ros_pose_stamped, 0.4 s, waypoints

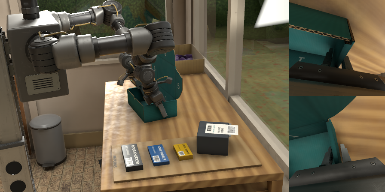R 531 -109 30, 36 0 -93, 1 -100 1, 25. L 528 123 31, 36 1 -93, -1 100 0, 26. Base. Camera 4 -1458 697, 29 88 -37, 94 -33 -6
right_pose: {position: {x: 0.5306, y: -0.1092, z: 0.0298}, orientation: {x: 0.983, y: 0.006, z: 0.184, w: 0.003}}
right_gripper: {position: 0.0247}
left_pose: {position: {x: 0.5278, y: 0.1232, z: 0.0306}, orientation: {x: -0.003, y: 0.983, z: 0.002, w: 0.184}}
left_gripper: {position: 0.0261}
base: {forward: 0.0000, left: 0.0000, turn_left: 0.000}

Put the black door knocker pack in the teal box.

right_pose: {position: {x: 0.5093, y: -0.1188, z: 0.1154}, orientation: {x: 0.985, y: -0.064, z: 0.159, w: 0.006}}
right_gripper: {position: 0.0263}
left_pose: {position: {x: 0.5111, y: 0.1353, z: 0.1190}, orientation: {x: -0.053, y: 0.986, z: -0.028, w: 0.157}}
